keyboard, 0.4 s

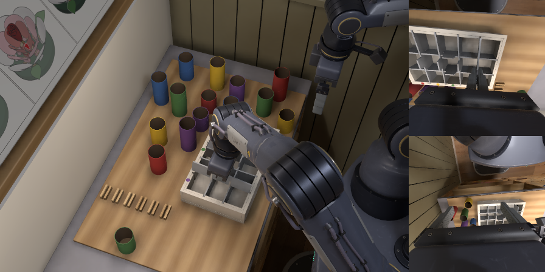R 256 922 776, -1 100 0, -35 0 -94, 110. L 28 1085 653, -9 100 3, -39 0 -92, 2. Base. Camera 1183, -1 82 58, 100 1 0

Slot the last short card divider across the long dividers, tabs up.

L> f10 k1 l2 x2
